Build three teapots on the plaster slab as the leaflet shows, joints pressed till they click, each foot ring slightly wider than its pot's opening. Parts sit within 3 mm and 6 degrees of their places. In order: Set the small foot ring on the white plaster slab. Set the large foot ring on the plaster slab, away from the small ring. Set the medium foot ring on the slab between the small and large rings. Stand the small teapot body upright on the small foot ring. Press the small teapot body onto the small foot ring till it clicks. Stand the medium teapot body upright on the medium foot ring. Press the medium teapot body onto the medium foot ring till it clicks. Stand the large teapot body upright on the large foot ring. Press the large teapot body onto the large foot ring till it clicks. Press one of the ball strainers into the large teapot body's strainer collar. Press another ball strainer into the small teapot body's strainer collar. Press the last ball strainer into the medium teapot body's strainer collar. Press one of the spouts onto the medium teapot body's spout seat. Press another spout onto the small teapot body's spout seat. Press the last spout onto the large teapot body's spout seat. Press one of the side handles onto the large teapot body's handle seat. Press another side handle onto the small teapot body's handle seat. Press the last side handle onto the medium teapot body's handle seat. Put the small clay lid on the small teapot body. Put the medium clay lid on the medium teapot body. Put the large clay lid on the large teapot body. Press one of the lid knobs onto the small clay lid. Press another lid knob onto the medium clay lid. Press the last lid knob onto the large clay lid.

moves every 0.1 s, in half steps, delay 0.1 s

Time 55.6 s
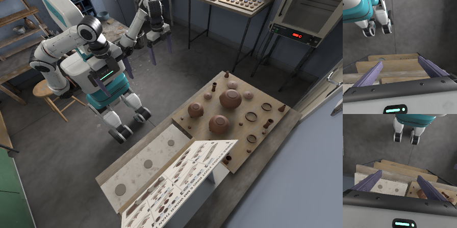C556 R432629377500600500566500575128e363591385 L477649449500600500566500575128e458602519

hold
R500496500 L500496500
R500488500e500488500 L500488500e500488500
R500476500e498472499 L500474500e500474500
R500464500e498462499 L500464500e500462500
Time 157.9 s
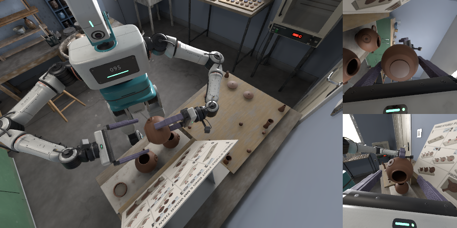C556 R460646321587525541535526410128e331619320 L472650327407500464509403476126e549643426

R549512523496502503500
R549512523
R542512519500500500500
R534512516
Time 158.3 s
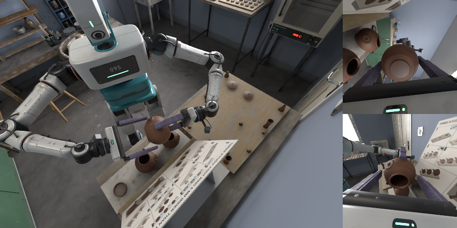C556 R470648326587527540534525409128e338620317 L472650327407500464509403476126e549643426

R525508512
R516504508
R507502503
hold
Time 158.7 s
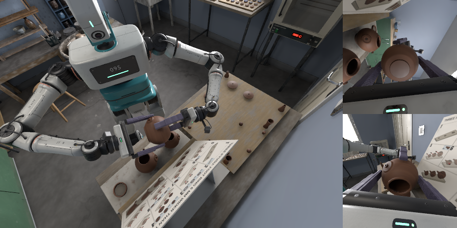C556 R476650329587526541535525410128e344621315 L472650327407500464509403476126e549643426

hold
R500498500500500500460
R500498500500500500460
R500500500500500500460
hold
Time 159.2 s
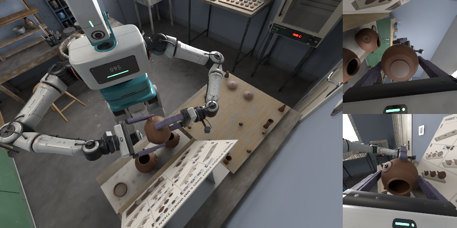C556 R476650329587526541534525410124e344621315 L472650327407500464509403476126e549643426

R500500500500500500490
R500500500500500500490
R499500502500500500490
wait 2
R500500500 L500498500499500502500
hold
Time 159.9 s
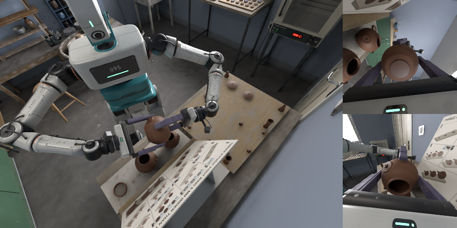C556 R476650329587526541534525410124e344621315 L472650327407500464509403476126e549643426

hold
hold
L499500502500500500510
hold
R498500499 L502500501
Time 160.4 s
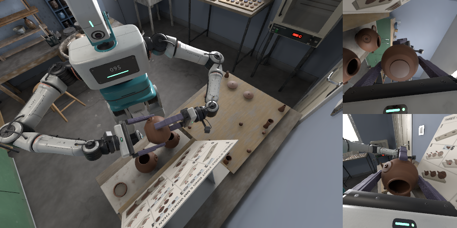C556 R476650329587526541535525410124e344621315 L472650327407500463509403476126e549643426

R487500494 L511500505
R474498490 L524500509
R455498483e464494512 L545500517
R445496481 L554500521
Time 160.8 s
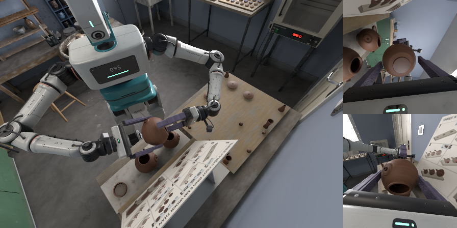C556 R472651327587527541534525410124e341621316 L476650329407500464510403476128e549642427

R462496487 L537502515
hold
hold
hold
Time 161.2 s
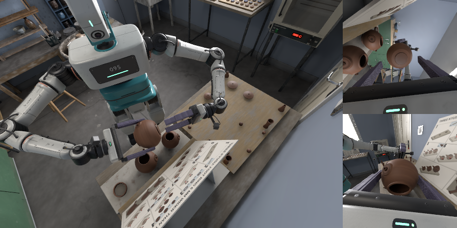C556 R465650325587527541534525410124e335621318 L483650331407500463510403476128e550640431

hold
hold
R500496500
hold
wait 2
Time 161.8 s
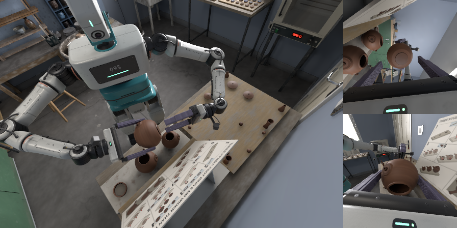C556 R466650325587527541534525410124e335620318 L482650331407500464510403476128e550640430

R492488489498500510500 L504492506502506492500
R482480478494502522500 L507484512502512481500
R472474465490502531500 L514478518503516475500
R465472457491502533500 L519478525505518471500
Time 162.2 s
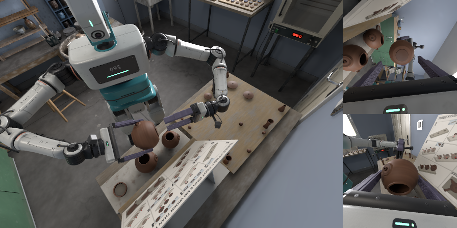C556 R463648322584538539531526409124e335614318 L484648333405509469499403474128e551638429

R461474451490502535500 L527482528504518469500
R459482450490504535500 L530490530504518469460
R460488448490504535500e523438508 L531502532503518470460
R458494447490502535500e530444507 L533516533503518470460
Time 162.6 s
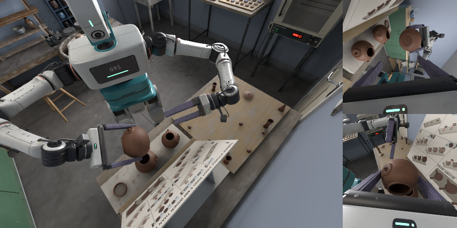C556 R455643312573559535523526406124e338598319 L489644338406529481477406473128e552631426

R456500447490502535500e532452506 L531526532505520469460
R455508446488502534500 L529534529505520469460
R455516446488502534500 L526542525504520469460
R456522448490504535500 L525544523504518469461
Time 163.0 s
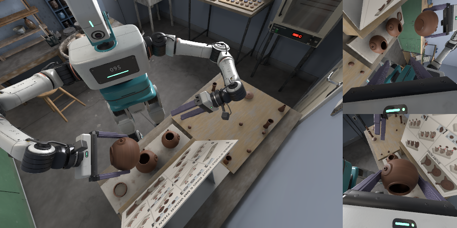C556 R445644299552581527514523404124e345587320 L496651346415553497450417476065e553627423

R457528451490504535500 L522544519504518469500
R458534452490502535500 L519546520503520470500
R461540455489502537500 L518548517503520470500
R463544461489502537500 L519548516504518469500
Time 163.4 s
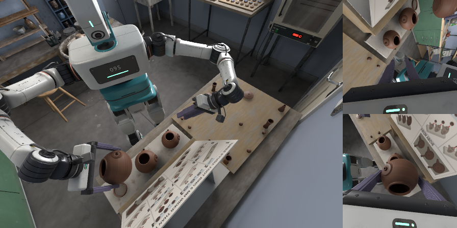C556 R435651288528594520506519402124e354584320 L501661350430570510429432483036e552626418

R466548464488502534500 L517546515504518469500
R469552468488502534500 L516546514504518469500
R471554473490502535500e556520493 L514546513504518469500
R475556477490502535500e556534489 L515548511504518469500
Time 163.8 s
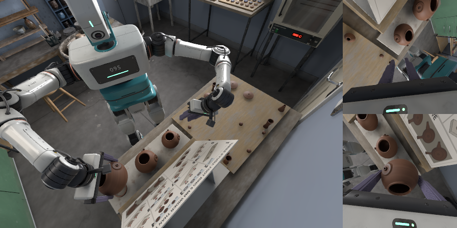C556 R428662281502599511500511401124e366584319 L505671353450584520413451492036e551626413

R478558481490502535500e555540490 L515548511504520469500
R481558484489502537500e558546494 L514546509504520469500
R484558488489502537500e563550498 L514546509505518471500
R488556492488502534500 L514544509503518470500
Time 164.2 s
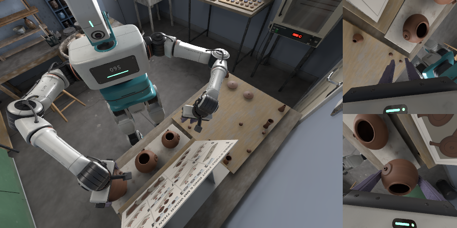C556 R423675277475597504496503400124e379593317 L508682355475592529404473504036e549626408

R491544496492502527500 L514544509504518469500e489490471
R494530499493500519500 L510542507503518470500e488482468
R496514500498500510500e517522501 L507534503502514477500e489488473
L507524503501510483500e491492481
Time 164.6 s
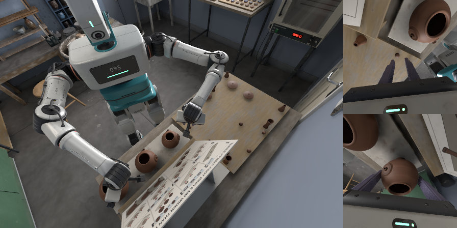C556 R421684276457590499495496400124e391602318 L510691357500594533402494517036e547625401

L504512502
L502502501499502497500
hold
L499500502
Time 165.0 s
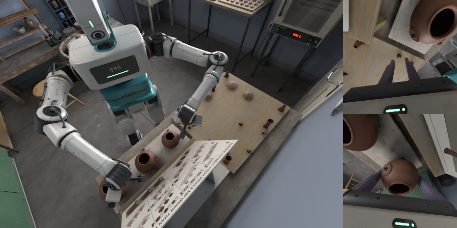C556 R421685276457590499495497400124e391603318 L511693357507594533402500520036e546624399

hold
hold
R500498500
R500500500
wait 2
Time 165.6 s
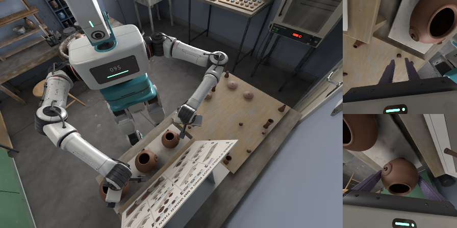C556 R421685276457590499495497400124e391603318 L511694357507594533402500520036e546624399

hold
R502504501490500502500
R503510504483500503500
R503510504487500500500e489498495
R502508501494502499500e489510495
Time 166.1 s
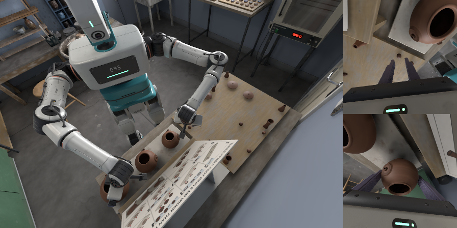C556 R422686276456590493495490401124e391602318 L511694357507594533402500520036e546624399

R499506502
R501502503
R503500504
R501500503502500501500
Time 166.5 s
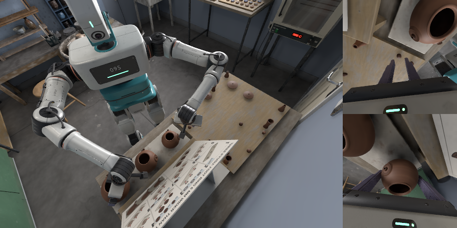C556 R422688276456590491494487401124e389603317 L511694357507594533402500520036e546624399

R500500500506500501500
R501502498509500500500
R499504497509500500500
R499504497507500499500
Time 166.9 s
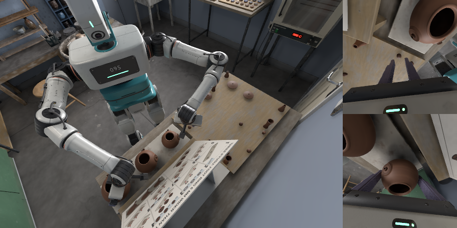C556 R422689276456590495494492401124e391605318 L511694357507594533402500520036e546624399

R499504497504498500500
hold
hold
R500500500
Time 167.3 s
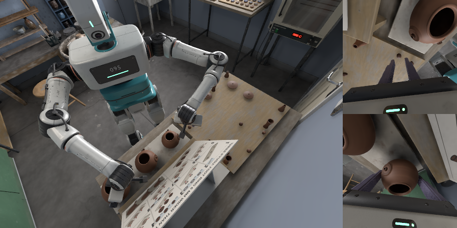C556 R422689276457590499494496400124e392607318 L511693357507594533402500520036e546624399

R500500500500500500510
hold
hold
hold
hold
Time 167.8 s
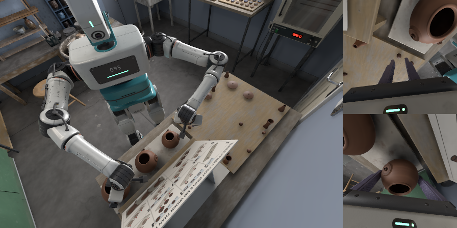C556 R422689276457590499495496400128e392607318 L511694357507594533402500520036e546624399

R500498500
hold
hold
hold
R500502500501502487500
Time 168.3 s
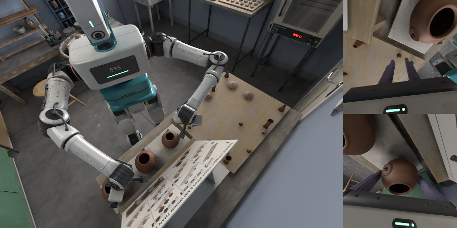C556 R422689276457590499495496400128e392607318 L511693357507594533402500520036e546624399

R498504499501502474500
R496502498502500468500
R500500500504500469500
hold
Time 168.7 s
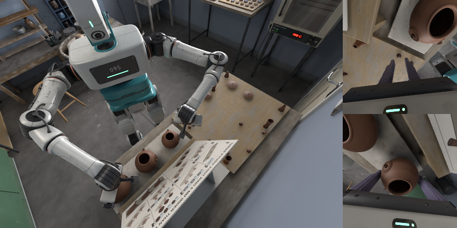C556 R421689276474597500494498400128e380604315 L511693357507594533402500520036e546624399

R500500500501500494500
R502500501501500498500
R500500500500500500460
R500500500500500500460
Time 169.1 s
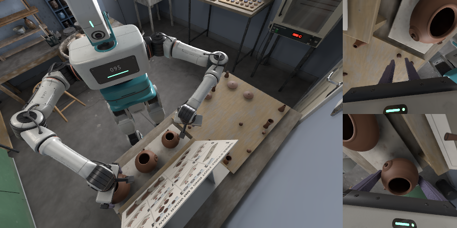C556 R422689276479598501493500400128e374603314 L511693357507594533402500520036e546624399

R500500500500500500460
R500500500500500500460
R500500500500500500490
R500500500500500500490
R500500500500500500490
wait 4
R500500500500512500500
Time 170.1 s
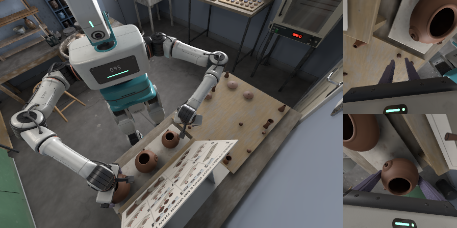C556 R422689276479598501493499400124e375603314 L511693357507594533402500520036e546624399

R500500500500526500500
R500500500500532500500
R502500501500536500500
R502500501500538500500
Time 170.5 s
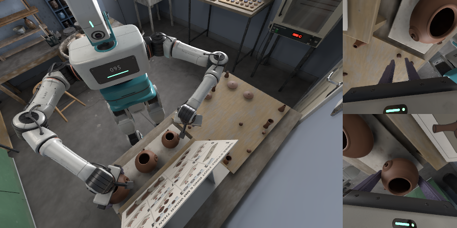C556 R422689276480598504478499402124e375604314 L511694357507594533402500520036e546624399

R500500500500536500500
R499500502500532500500
R499500502500526500500
R500500500500514500500
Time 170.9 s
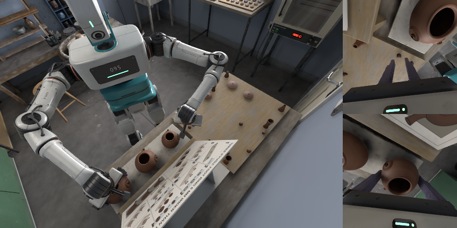C556 R422689276482598510450499413124e376605314 L511693357507594533402500520036e546624399

hold
hold
hold
R500500500500500500510
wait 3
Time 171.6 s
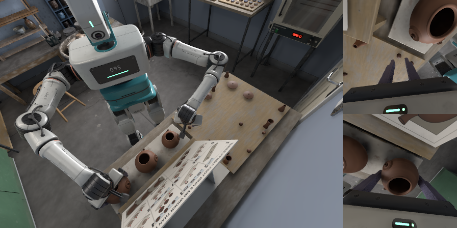C556 R422689276482598510447499415124e376605314 L511693357507594533402500520036e546624399

hold
hold
R497480501
R495456502
R494438504
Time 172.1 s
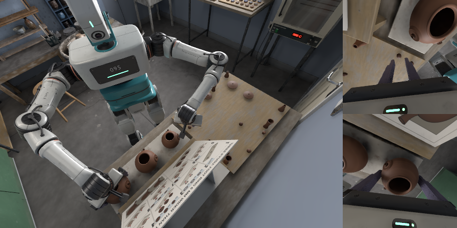C556 R421688276482598511447499415128e376604314 L511694357507594533402500520036e546624399

R493434506502500501460
R494442504502500501460
R495456502500500500460
R496476503
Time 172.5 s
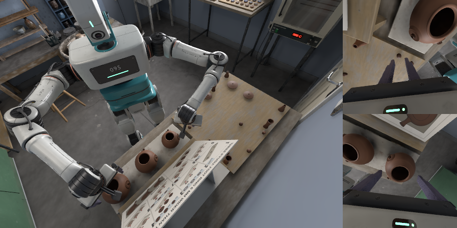C556 R420674277482598511447500415128e373598315 L511693357507594533402500520036e546624399

R499492502500500500462
hold
R500500500500500500466
hold
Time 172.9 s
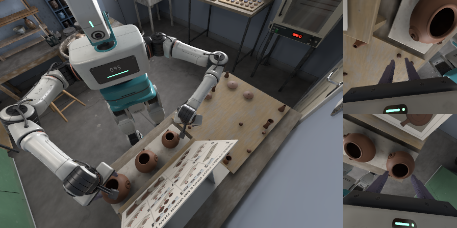C556 R420671277482598511447500415082e372596315 L511693357507594533402500520036e546624399

hold
hold
R500502500
R500508500
R500514500
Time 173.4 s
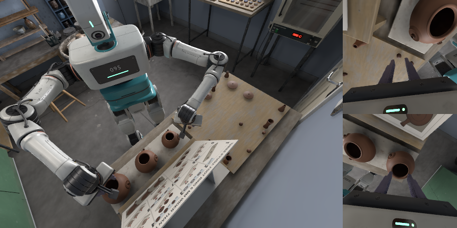C556 R420672277482598510447500415054e372596315 L511693357507594533402500520036e546624399

R501514498
R501512498
hold
hold
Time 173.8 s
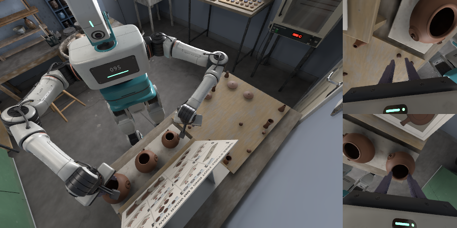C556 R420673277482598511447500415054e373597315 L511693357507594533402500520036e546624399

R500518500
R500528500
R500538500
R497546501
R497546501
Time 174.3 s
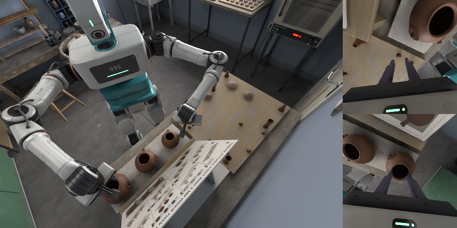C556 R420674277483598510447499415054e373597315 L511693358507594533402500520036e546624399

R499544502 L501502494
R499534502e508508497
R499522502
R499512502
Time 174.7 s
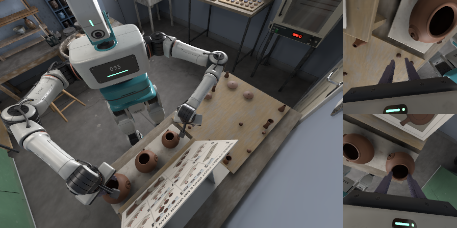C556 R420674277483598509447498415054e373597315 L511693358507594533402500520036e546624399

R499506502
R500504500
hold
hold
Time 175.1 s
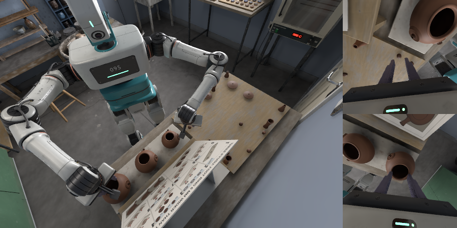C556 R420674277482598510447499415054e373596315 L511694357507594533402500520036e546624399

hold
L500492500505510498500e496486489
L500484500508520497500e490472478
L498478499511526496500e484466468
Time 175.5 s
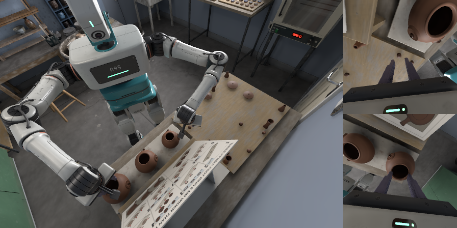C556 R420674277482598510447499415054e373597315 L511692357509593535403500525036e545623398

L498476499512530493500e480462462
Re500504500 L493488497512532493500e473468459
L491502496512534493500e469474457
L495514497514532493500e471478462
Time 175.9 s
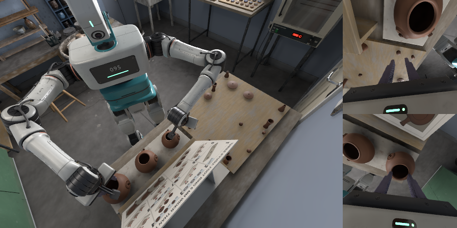C556 R420674277482598510447499415054e373597315 L510689357522589539412501547036e541615390

L500520500513530495500e470484464
L503520499509526495500e477486474
L504514500506518496500e485490484
L502508501504510497500
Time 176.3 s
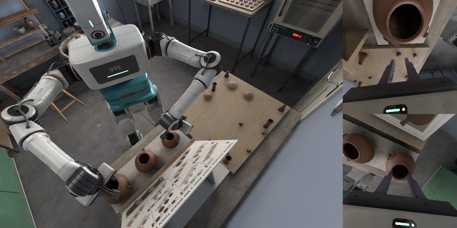C556 R420674277482598510447499415054e373596315 L510692357534585541424500565036e535611382

hold
hold
hold
hold
L505518503
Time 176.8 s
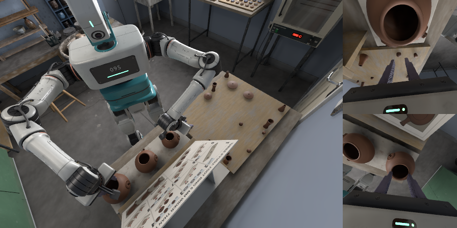C556 R420674277482598510447499415054e373597315 L510693357536584541425500567036e534611381

L511534505500498500500
L512538508
L508532506
L506526505
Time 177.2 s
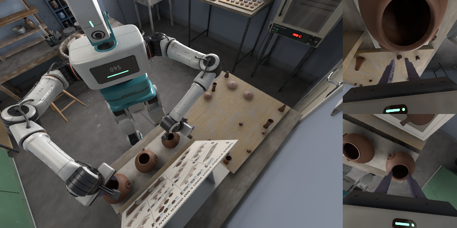C556 R420674277482598510447499415054e373596315 L512699358536584541425500566036e534614382

L503518504
hold
L500502500
L501500498500500500464
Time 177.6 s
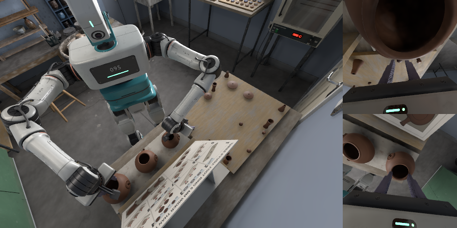C556 R420674277482598510447499415054e373596315 L513703359536584541425500566036e535616382

hold
hold
hold
hold
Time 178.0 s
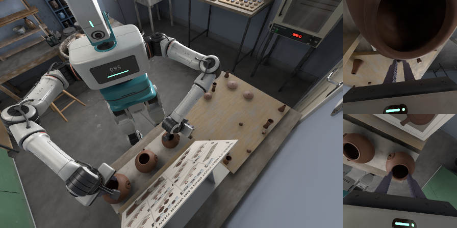C556 R420674277482598510447499415054e373597315 L513703359536584541425500566019e535616382

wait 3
L498494499
L498486499
L498478499
L499468497499502502500
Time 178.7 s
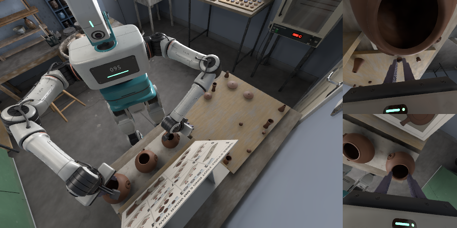C556 R420674277482598510447499415054e373596315 L512701359536584541425500566019e535615382

L493440490494506508500
L488412479491512515500
L478404463486516520500
L468412450483518523500
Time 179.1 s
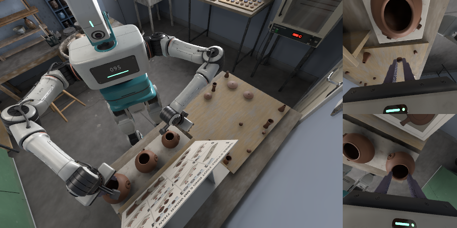C556 R420674277482598510447499415054e373597315 L510686356531589533430498571019e538608386

L460424435483518523500
L453434425482520525500e486470491
L444446417482520525500e483476485
L439456412480520524500
